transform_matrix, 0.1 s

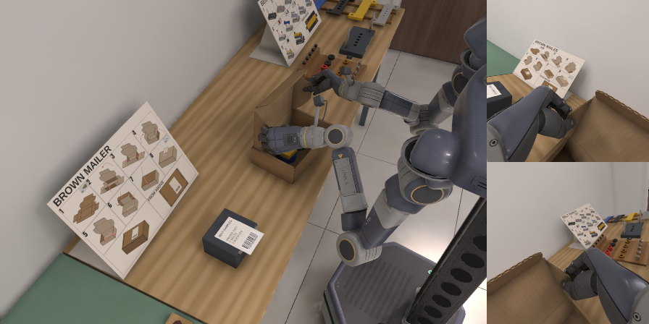R 547 -121 183, 77 36 -52, 50 -86 14, 0, tips 16 39 123, 20 53 126, 4 50 124, -11 48 120, -28 50 109. L 543 134 184, 78 -35 -52, -48 -87 -14, 0, tips 17 -38 124, 21 -52 126, 5 -49 124, -12 -46 120, -28 -49 109. Base. Camera 46 921 1063, 40 -54 -74, -81 -58 -2
right matrix: 0.396 0.496 0.773 0.547 0.364 -0.858 0.364 -0.121 0.843 0.137 -0.520 0.183; gripper: 0.000; thumb: 0.016 0.039 0.123; index: 0.020 0.053 0.126; middle: 0.004 0.050 0.124; ring: -0.011 0.048 0.120; little: -0.028 0.050 0.109
left matrix: 0.406 -0.477 0.780 0.543 -0.357 -0.868 -0.345 0.134 0.841 -0.138 -0.522 0.184; gripper: 0.000; thumb: 0.017 -0.038 0.124; index: 0.021 -0.052 0.126; middle: 0.005 -0.049 0.124; ring: -0.012 -0.046 0.120; little: -0.028 -0.049 0.109
base: 0.000 0.000 0.000

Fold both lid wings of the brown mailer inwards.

right matrix: 0.431 0.428 0.794 0.537 0.336 -0.893 0.299 -0.108 0.838 0.138 -0.529 0.175; thumb: 0.018 0.065 0.111; index: 0.019 0.032 0.116; middle: 0.005 0.045 0.122; ring: -0.011 0.049 0.120; little: -0.028 0.049 0.109
left matrix: 0.435 -0.404 0.805 0.535 -0.322 -0.904 -0.280 0.121 0.841 -0.138 -0.523 0.176; thumb: 0.018 -0.065 0.111; index: 0.019 -0.032 0.117; middle: 0.005 -0.044 0.122
